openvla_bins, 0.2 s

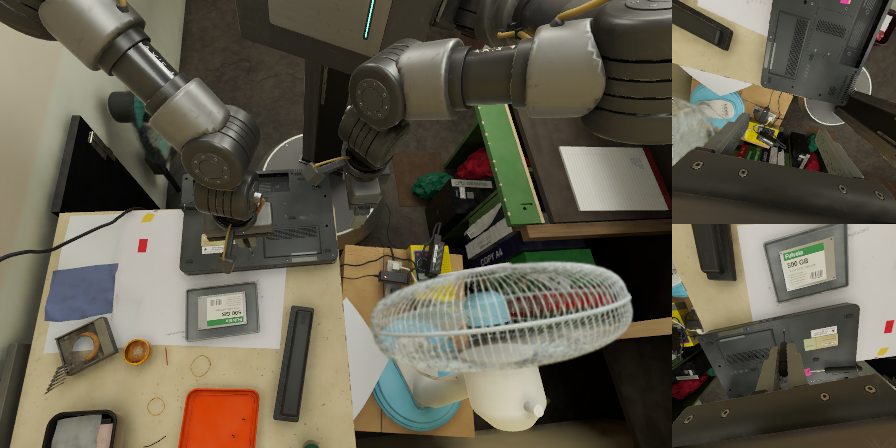R -172 31 696, -10 37 92, -99 9 -14, 10. L 30 -48 674, -10 37 92, -11 -93 36, 92. Base. Camera 1529, 10 -37 -92

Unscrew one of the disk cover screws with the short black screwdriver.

128 127 128 129 126 122 0 128 128 128 128 128 128 213 128 128 128
